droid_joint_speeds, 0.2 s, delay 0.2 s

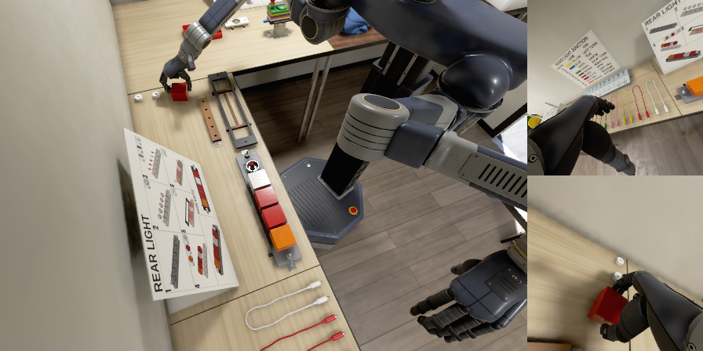R joints 88 96 -121 88 63 -32 56, 436 -556 41, 0 0 -100, 83 -56 0, 64, tips 15 8 124, 23 86 126, 6 86 126, -10 40 66, -21 39 60. L joints -5 110 74 101 -75 -106 -92, 401 437 299, 0 0 -100, -100 0 0, 96, tips 15 12 123, 21 -106 124, 4 -106 125, -13 -107 122, -28 -104 102. Torso joints 541. Base. Camera 693 272 792, -33 -36 -87, -79 61 4

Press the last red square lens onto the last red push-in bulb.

[0.00, 0.00, 0.00, -0.01, 0.01, 0.01, -0.01, 0.46, 0.000, -0.001, 0.000, 0.000, -0.015, 0.000, 0.000, -0.009, 0.000, 0.000, 0.000, 0.000, 0.000, 0.000, 0.000, 0.00, 0.00, 0.00, 0.00, 0.00, 0.00, 0.00, 0.00, 0.000, 0.000, 0.000, 0.000, 0.000, 0.000, 0.000, 0.000, 0.000, 0.000, 0.000, 0.000, 0.000, 0.000, 0.000, 0.000, 0.000, 0.000, 0.00]
